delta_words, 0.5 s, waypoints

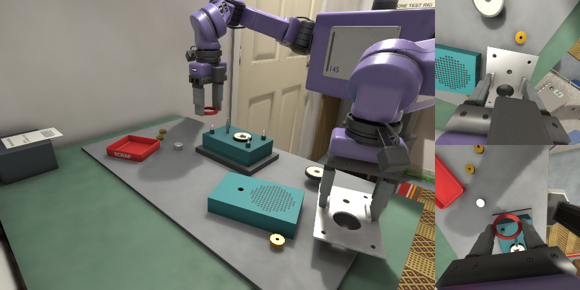R -22 201 677, 1 100 -1, 69 0 73, 57. L 224 263 343, 0 100 1, 92 0 -40, 67. Base. Camera 325, 1 42 91, 100 -2 0

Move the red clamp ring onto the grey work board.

R left 69 down 85 away 55 tipaway 0 close 6 L right 3 down 32 near 2 cw 12 close 11 B500500500
